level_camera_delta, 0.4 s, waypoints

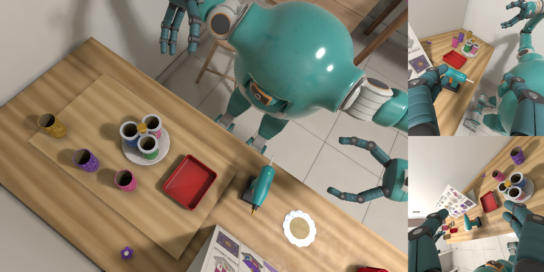R -4 444 389, -7 59 -81, -44 71 55, 101, tips 0 -60 146, 12 58 147, -12 58 147. L 376 517 148, -86 38 33, 21 -33 92, 101, tips 0 60 146, 12 -58 147, -12 -58 147. Base. Camera 812, 11 92 37, 99 -12 0

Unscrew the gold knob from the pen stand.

R480549478522551443475t500510500i500482500m500482500 L572462473515480551479t500490500i500511500m500511500 B500500500
